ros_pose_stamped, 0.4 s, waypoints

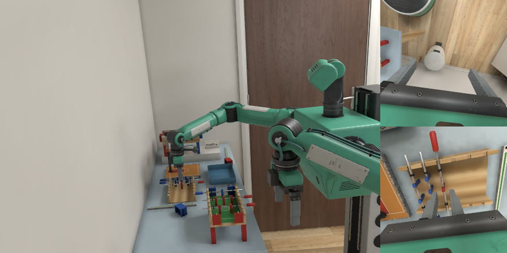R 668 -335 842, -1 0 -100, 5 100 0, 24. L 395 435 1072, 0 0 -100, 0 100 0, 110. Base. Camera 665 1196 1550, -4 -96 -28, -99 7 -9
right_pose: {position: {x: 0.6681, y: -0.3351, z: 0.8424}, orientation: {x: -0.027, y: -1.000, z: 0.002, w: 0.005}}
right_gripper: {position: 0.0243}
left_pose: {position: {x: 0.3954, y: 0.4354, z: 1.0717}, orientation: {x: 0.000, y: -1.000, z: 0.001, w: 0.001}}
left_gripper: {position: 0.1100}
base: {forward: 0.0000, left: 0.0000, turn_left: 0.000}

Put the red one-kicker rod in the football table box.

right_pose: {position: {x: 0.6679, y: -0.3355, z: 0.8033}, orientation: {x: -0.031, y: -1.000, z: 0.000, w: 0.000}}
left_pose: {position: {x: 0.3954, y: 0.4352, z: 1.0717}, orientation: {x: 0.000, y: -1.000, z: 0.000, w: 0.001}}
base: {forward: -0.0001, left: 0.0002, turn_left: 0.000}
